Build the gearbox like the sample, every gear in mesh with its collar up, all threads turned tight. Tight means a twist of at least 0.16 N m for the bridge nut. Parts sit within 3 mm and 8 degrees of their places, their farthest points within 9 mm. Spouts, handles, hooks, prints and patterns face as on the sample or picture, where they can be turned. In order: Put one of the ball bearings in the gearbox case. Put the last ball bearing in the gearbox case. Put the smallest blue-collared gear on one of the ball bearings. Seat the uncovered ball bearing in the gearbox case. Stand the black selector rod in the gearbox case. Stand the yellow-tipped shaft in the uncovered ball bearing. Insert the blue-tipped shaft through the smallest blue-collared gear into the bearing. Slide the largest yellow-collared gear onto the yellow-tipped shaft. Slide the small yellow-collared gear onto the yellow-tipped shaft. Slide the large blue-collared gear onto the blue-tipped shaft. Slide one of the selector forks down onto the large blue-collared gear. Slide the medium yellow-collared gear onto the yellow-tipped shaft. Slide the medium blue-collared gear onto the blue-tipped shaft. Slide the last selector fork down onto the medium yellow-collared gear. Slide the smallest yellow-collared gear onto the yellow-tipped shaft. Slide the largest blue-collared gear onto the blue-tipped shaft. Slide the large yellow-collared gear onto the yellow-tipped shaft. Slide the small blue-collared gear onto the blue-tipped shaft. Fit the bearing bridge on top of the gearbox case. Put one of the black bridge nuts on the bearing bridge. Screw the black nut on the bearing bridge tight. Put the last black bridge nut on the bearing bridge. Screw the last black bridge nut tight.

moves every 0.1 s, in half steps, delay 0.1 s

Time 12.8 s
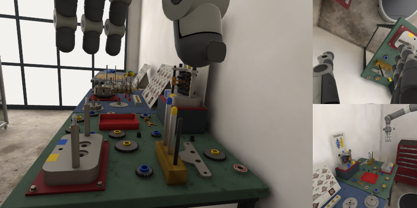C514 R492495293500600500441500581152t500408676i530590678m500590678r470590678e397401292

hold
R500494500
R500480500e500482500
R500464500e500464500
R500454500e499456502
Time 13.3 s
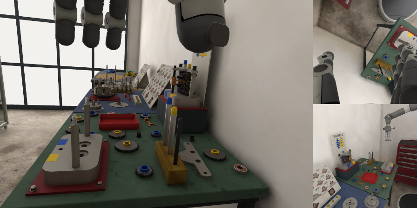C514 R493492293500600500441500581152t500408676i530590678m500590678r470590678e397400292

R499454502e499458502
R499458502e500460500
R500472500e502464496
hold
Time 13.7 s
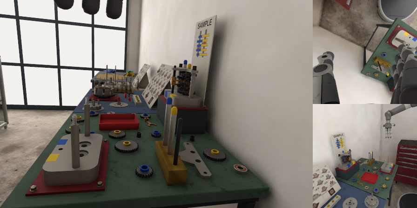C514 R492482293500600500441500581152t500408676i530590678m500590678r470590678e397390292

R500500500
R500500500
hold
hold
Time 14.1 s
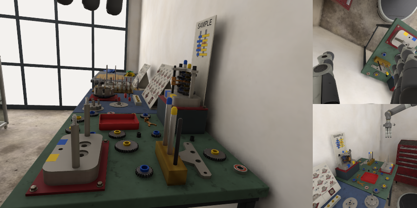C514 R493482293500600500441500581152t500408676i530590678m500590678r470590678e397388292

hold
Ri500507497r500507497
Ri500517491r500517491
Ri500523487r500523487
Ri500523486r500523486
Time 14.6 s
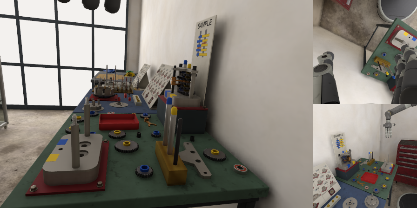C514 R492482293500600500441500581152t500408676i530600674m500590678r470600674e397388292

Ri500516489r500516489
Ri500512491r500512491
Ri500508493r500508493
hold
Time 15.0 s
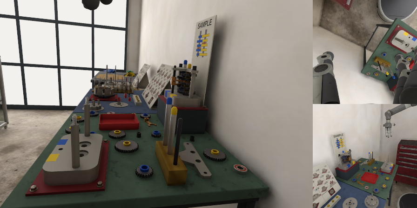C514 R493482293500600500441500581152t500407676i530621660m500590678r470621660e397388292

R497500501t500505500i500503498m500495500r500503498
R489504506t500512500m500488500
R477508514500498500500
R457514526500496500500t500510499m500490499
